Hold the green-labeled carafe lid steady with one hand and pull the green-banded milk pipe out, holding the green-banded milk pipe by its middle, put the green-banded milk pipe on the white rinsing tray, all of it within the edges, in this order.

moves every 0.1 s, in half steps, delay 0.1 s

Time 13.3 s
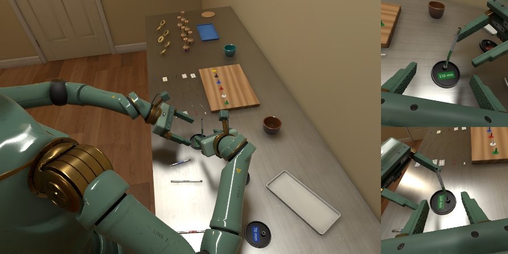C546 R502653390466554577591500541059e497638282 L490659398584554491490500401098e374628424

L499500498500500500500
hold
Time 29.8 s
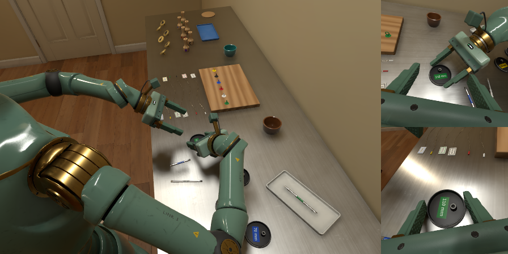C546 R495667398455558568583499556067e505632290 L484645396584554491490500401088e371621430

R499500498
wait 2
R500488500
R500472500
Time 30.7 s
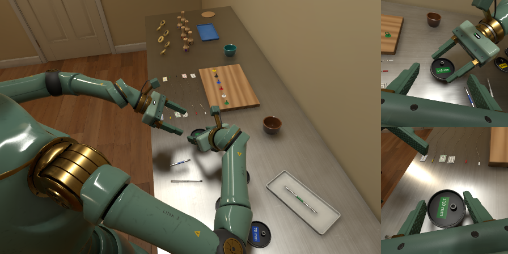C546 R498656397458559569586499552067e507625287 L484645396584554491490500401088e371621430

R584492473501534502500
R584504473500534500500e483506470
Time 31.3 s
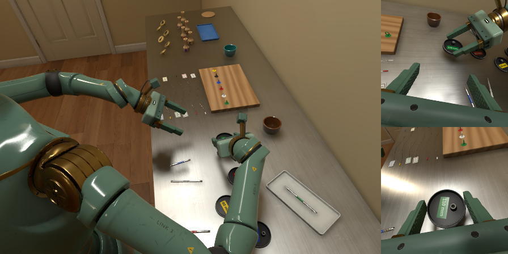C546 R519660390480558579597500525067e502628280 L484645396584554491490500401088e371622430

R500534500
R499522498
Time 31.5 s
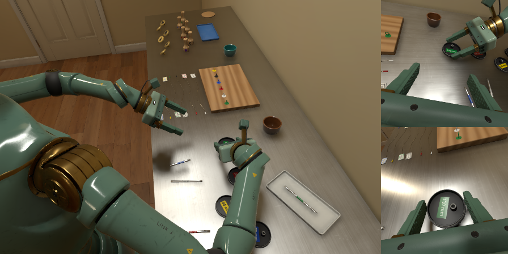C546 R520665390481558579597500524067e501630280 L484645396584554491490500401088e371621430

hold
hold
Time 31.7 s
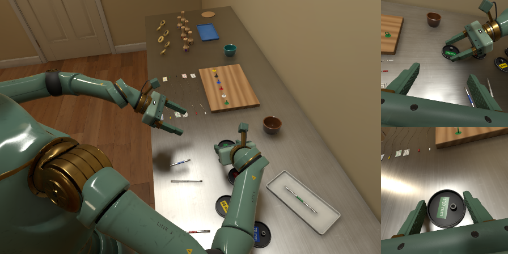C546 R520667390481558579597500524067e501630280 L484645396584554491490500401088e371621430

hold
R500502500500500500520
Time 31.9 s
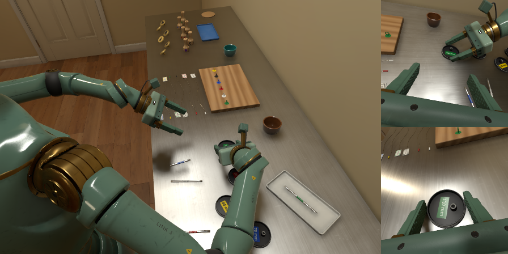C546 R520667390481558579597500524067e501630280 L484645396584554491490500401088e371621430

hold
hold
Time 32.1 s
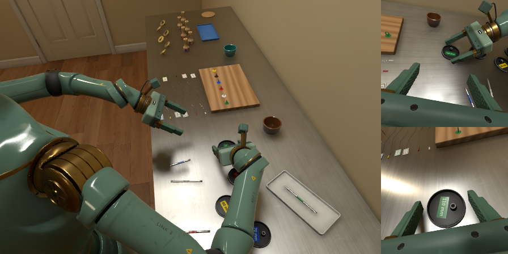C546 R520667390481558579597500524087e501630280 L484645396584554491490500401088e371622430

hold
R499496498
R499490496
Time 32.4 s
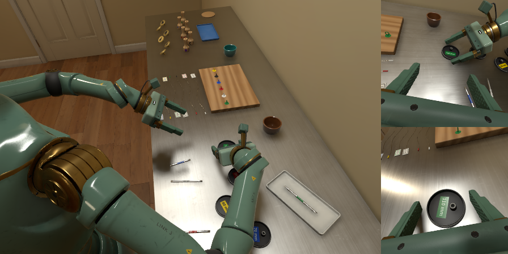C546 R520667390481558579597500523087e501630280 L484645396584554491490500401088e371622430

R501476492
R503462485
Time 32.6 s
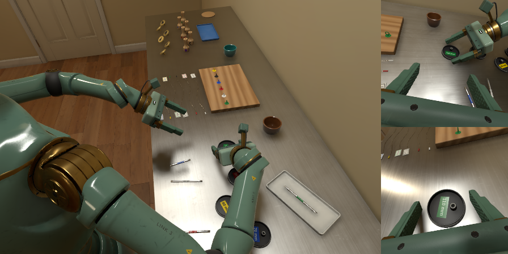C546 R520666389481558579597500524087e501629279 L484645396584554491490500401088e371622430

R504450476
R508442468
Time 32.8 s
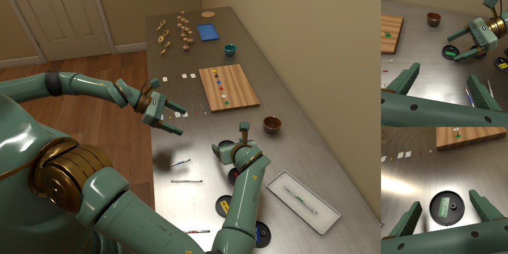C546 R521661387481558579597500523087e501627277 L484645396584554491490500401088e371621430

R508438462
R508436462
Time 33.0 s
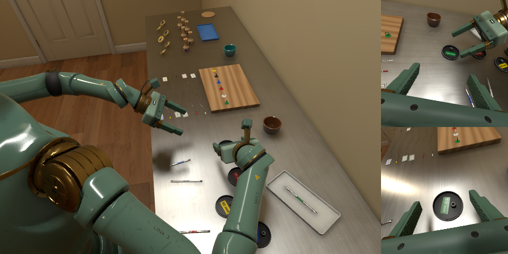C546 R522655384481558579597500523087e500625274 L484645396584554491490500401088e371621430

R506444467
R504460476
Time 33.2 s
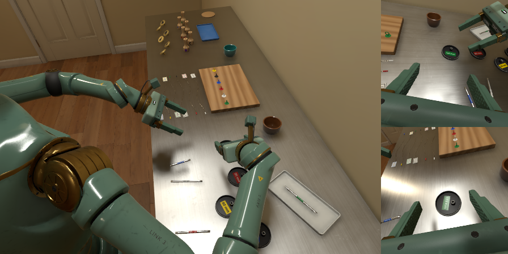C546 R522648380481558579597500523087e499624272 L484645396584554491490500401088e371621430

R503478487
R502492496
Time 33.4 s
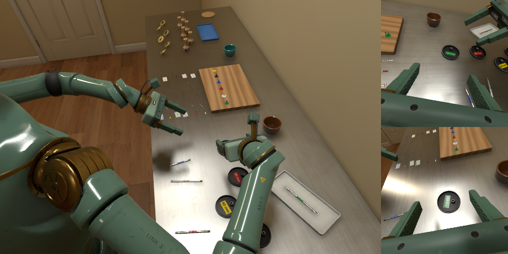C546 R523644378481558579597500523087e498624271 L484645396584554491490500401088e371622430

hold
hold
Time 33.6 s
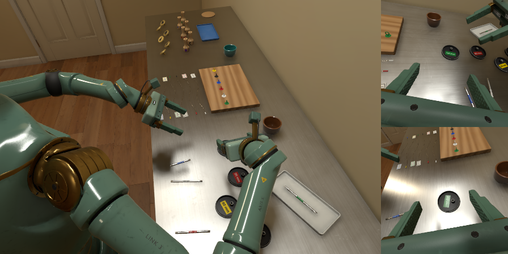C546 R523644377481558579597500524087e499624271 L484645396584554491490500401088e371622430

R499498498
hold
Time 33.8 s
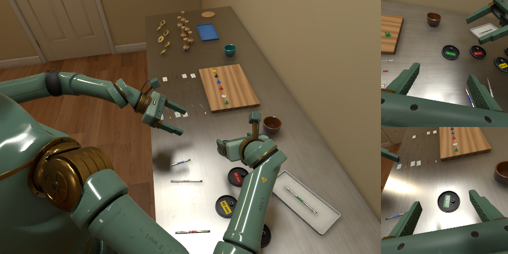C546 R523644377481558579597500524087e499624271 L484645396584554491490500401088e371622430

hold
hold
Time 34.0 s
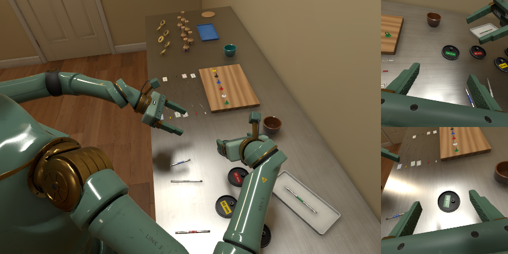C546 R523644377481558579597500524087e498624271 L484645396584554491490500401088e371621430

hold
hold
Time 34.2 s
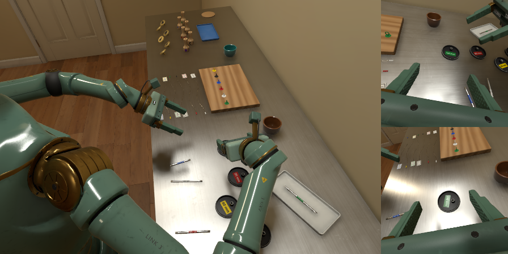C546 R523644377481558579597500524087e498624271 L484645396584554491490500401088e371621430

hold
hold
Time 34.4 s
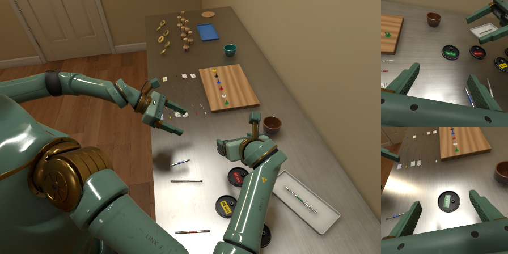C546 R523644377481558579597500524087e498624271 L484645396584554491490500401088e371621430

done
